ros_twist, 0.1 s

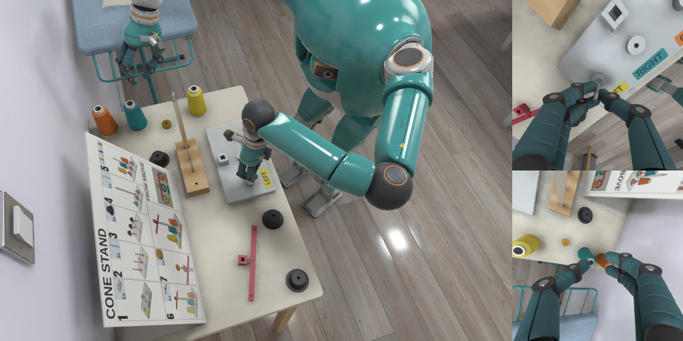R 593 -180 251, 37 4 -93, 93 5 37, 22, tips 0 -20 145, 12 19 146, -12 19 147. L 477 131 77, 6 0 -100, -93 -37 -5, 0, tips 0 7 145, 12 -9 147, -12 -3 145. Base. Camera 784 523 964, -31 -38 -87, -79 61 2

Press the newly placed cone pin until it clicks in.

right_twist: {linear: {x: 0.000, y: 0.000, z: 0.000}, angular: {x: 0.00, y: 0.00, z: 0.00}}
right_gripper: {position: 0.023}
right_thumb: {thumb_x: 0.000, thumb_y: 0.000, thumb_z: 0.000}
right_index: {index_x: 0.000, index_y: 0.000, index_z: 0.000}
right_middle: {middle_x: 0.000, middle_y: 0.000, middle_z: 0.000}
left_twist: {linear: {x: -0.001, y: 0.001, z: -0.008}, angular: {x: 0.00, y: 0.00, z: 0.00}}
left_gripper: {position: 0.000}
left_thumb: {thumb_x: 0.000, thumb_y: 0.000, thumb_z: 0.000}
left_index: {index_x: 0.000, index_y: 0.011, index_z: -0.004}
left_middle: {middle_x: 0.000, middle_y: 0.000, middle_z: 0.000}
cmd_vel: {linear: {x: 0.000, y: 0.000}, angular: {z: 0.00}}
